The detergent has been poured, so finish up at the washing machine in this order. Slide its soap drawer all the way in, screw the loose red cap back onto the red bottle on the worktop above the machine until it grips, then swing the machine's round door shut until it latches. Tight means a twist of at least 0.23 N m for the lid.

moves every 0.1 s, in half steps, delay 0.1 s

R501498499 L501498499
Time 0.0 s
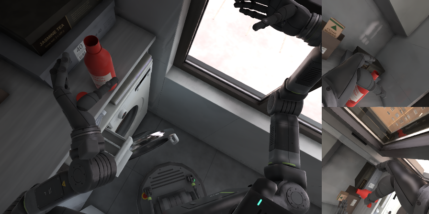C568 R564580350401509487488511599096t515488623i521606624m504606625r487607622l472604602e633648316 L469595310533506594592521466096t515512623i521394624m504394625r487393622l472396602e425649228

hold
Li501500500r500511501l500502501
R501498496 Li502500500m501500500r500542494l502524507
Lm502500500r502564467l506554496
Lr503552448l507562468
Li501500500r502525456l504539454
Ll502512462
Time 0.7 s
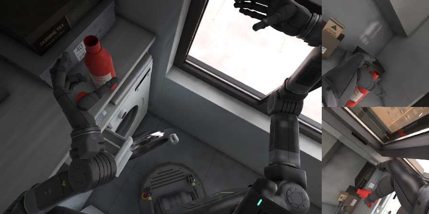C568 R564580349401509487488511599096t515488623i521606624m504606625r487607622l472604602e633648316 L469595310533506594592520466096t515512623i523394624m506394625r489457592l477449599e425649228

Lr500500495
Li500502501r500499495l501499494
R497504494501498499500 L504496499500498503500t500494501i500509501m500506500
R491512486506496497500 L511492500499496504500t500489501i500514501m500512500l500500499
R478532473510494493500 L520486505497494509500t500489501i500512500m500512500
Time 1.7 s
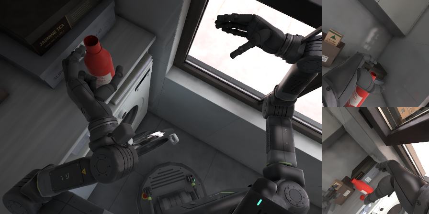C568 R553596339405524479478497598096t515488623i521606624m504606625r487607622l472604602e632659315 L477591314519515597591534477071t515496624i523411626m506410625r490460567l479461560e431640244

R442596433528480480500 L539486526498478537500e533456541
R442596433528482480500 L531492525499478538500l500500501
R442596433527482481500 L520498522499480538500t500501500
R444598432527480481500 L514504522501482540500
R447598431527480481500 L507506521499486541500
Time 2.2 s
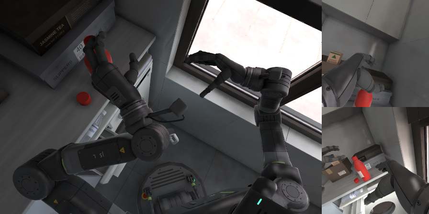C568 R538622322415546473460480590096t515488623i521606624m504606625r487607622l472604602e630673312 L485588321493520598578562493068t515495624i524412626m506412625r490460566l479461560e440630254

R447598431527480481500 L500508517498488542500e493496487
R450596431525480483500e491522492 L490510513496492541500e481498473
R452598429527478481500e483540483 L483512512495496543500e474504464
R455600429528478483500e476546479 L475512509491498541500e468508452
R454600427527478484500 L468514505485500541500e462506441
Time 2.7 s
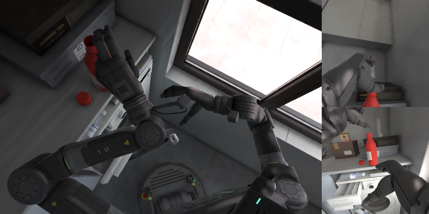C568 R525649305430565472441469574096t515488623i521606624m504606625r487607622l472604602e627683309 L483591326477516596550587498068t515495625i524412626m506412625r490460566l478461560e437629251

R457602427527480484500 L458516501479504538500
R459598424528480483500 L450514499474506533500
R464600423529480484500 L443516498468508527500
R466600420529480484500 L441518498465508522500
R471598418531480485500 L438522501461506515500
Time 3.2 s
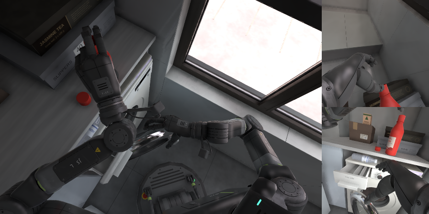C568 R514676286446581479424463553096t515488623i521606624m504606625r487607622l472604602e620694303 L471596327474527593520596478068t515495625i524412626m506412625r490460566l478461560e428631233

R472598417532480487500 L435528504458504509500
R471596418534480488500 L438534507456502502500e492492459
R468594418537482488500 L442540508458502498500e498488473
R464580434534486491500 L449548506457500492500
R458560457527490495500 L456556505457500489500
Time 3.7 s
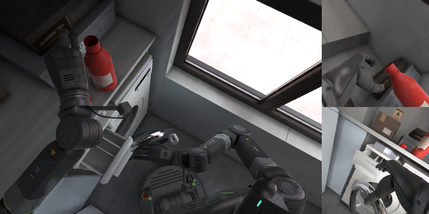C568 R506703265459591496412461526096t515488623i521606624m504606625r487607622l472604602e609704295 L454606328474557578512582444068t515495625i524412626m506412625r490460566l478461560e425630220

R453534488518494498500 L463562501457500486500
R449514512 L470566496457500486500
R448502528e461482512 L479570490457500486500
R445498533 L486572486459500485500
R441496538 L491574480459502485500
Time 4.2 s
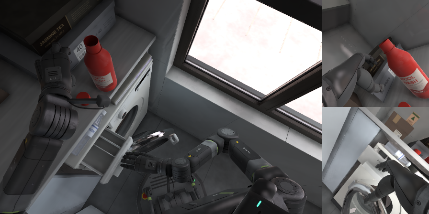C568 R493712263461592507410460516096t515488623i521606624m504606625r488605622l472604602e599705292 L445624327482584551519553418068t515495625i524412626m506412625r490460566l478461560e425630220

R434496539 L497574480462502485500e500500500
R433496538r499503499 L501566482466502486500
R433498538r499504499e451458519 L507554484470502491500
R444498532e457448530 L510540487477502492500
R459496525r499505499e466448529 L507524493486500495500
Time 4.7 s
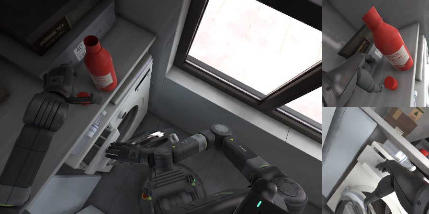C568 R476712273461592507410461516096t515488623i521606624m504606625r488605622l472604602e587698296 L444642321494598521522521405068t515495625i524412626m506412625r490460566l478461560e425631221

R478496514e479466516 L504512496493500499500
hold
Rr498504499
L504496499500500500500
R501498499
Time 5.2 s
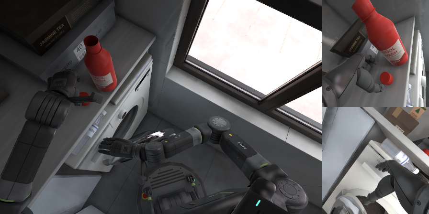C568 R470712277461592507410460516096t515488623i521606624m504606625r487607622l472604602e583691300 L445646320496599514522514404068t515495625i524412626m506412625r490460566l478461560e425631222

R500498500
R496498501r500503499e493488504
R493498504e489480509
R492498506e487478510
R492498506r500503498e487480507
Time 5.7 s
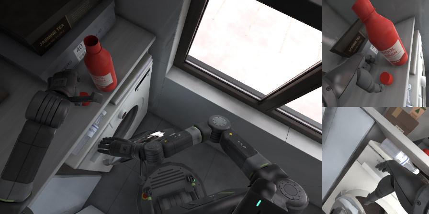C568 R469712277461592507410460516096t515488623i521606624m504606625r487606622l472604602e582689301 L445646320497599514522514404068t515495625i524412626m506412625r490460566l478461560e425631222

R489498506
R489500506r499506498
R489502509r498509498
R486502509
R485502510r498511497
